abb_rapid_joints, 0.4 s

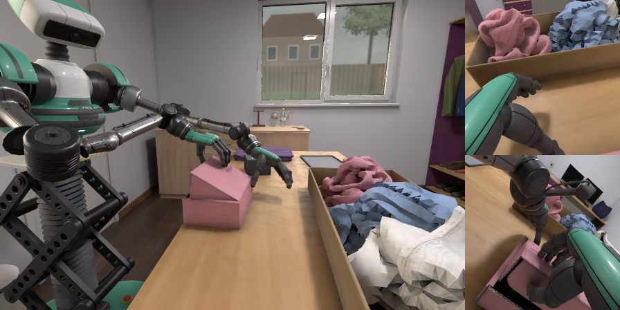R joints 62 19 -72 103 11 -79 69, 535 61 926, 27 8 -96, 95 11 28, 47, tips 16 14 124, 21 75 125, 4 77 125, -12 73 121, -27 75 109. L joints 69 23 -69 55 62 -36 49, 713 76 863, 9 -52 -85, -99 -13 -2, 96, tips 15 12 123, 21 -105 124, 4 -106 125, -12 -107 121, -28 -105 102. Torso joints 264. Base. Camera 750 -716 1131, -20 96 -21, 98 20 -1
T_ROB_R: MoveAbsJ [61.6,18.7,-71.5,103.2,10.9,-79.4,69.2], vmax, fine, tool0;
T_ROB_R: g_MoveTo 47.4;
T_ROB_R: Set_thumb [15.7,13.6,123.9];
T_ROB_R: Set_index [21.0,75.1,125.3];
T_ROB_R: Set_middle [4.3,76.9,125.0];
T_ROB_R: Set_ring [-12.2,73.3,121.3];
T_ROB_R: Set_little [-27.4,75.4,108.8];
T_ROB_L: MoveAbsJ [69.2,23.1,-69.0,55.2,61.9,-35.7,48.7], vmax, fine, tool0;
T_ROB_L: g_MoveTo 96.0;
T_ROB_L: Set_thumb [14.5,12.2,122.9];
T_ROB_L: Set_index [20.7,-105.5,124.2];
T_ROB_L: Set_middle [3.5,-106.0,125.5];
T_ROB_L: Set_ring [-12.2,-106.8,121.5];
T_ROB_L: Set_little [-28.2,-104.5,102.1];
Set_torso [263.7];
Set_base [0.0,0.0,0.0];

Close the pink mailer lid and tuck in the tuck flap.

T_ROB_R: MoveAbsJ [59.0,19.8,-75.1,105.0,0.6,-77.4,73.6], vmax, fine, tool0;
T_ROB_R: g_MoveTo 31.7;
T_ROB_R: Set_thumb [16.6,21.6,123.4];
T_ROB_R: Set_index [20.9,74.6,125.3];
T_ROB_R: Set_middle [4.3,76.8,125.1];
T_ROB_R: Set_ring [-12.2,73.5,121.3];
T_ROB_R: Set_little [-27.5,76.0,108.9];
T_ROB_L: MoveAbsJ [69.1,23.3,-69.0,55.4,62.2,-35.8,48.4], vmax, fine, tool0;
T_ROB_L: Set_thumb [13.5,22.2,118.9];
T_ROB_L: Set_index [20.6,-105.8,124.6];
T_ROB_L: Set_middle [3.6,-106.1,125.5];
T_ROB_L: Set_ring [-12.2,-106.9,121.4];
T_ROB_L: Set_little [-28.2,-104.3,102.2];
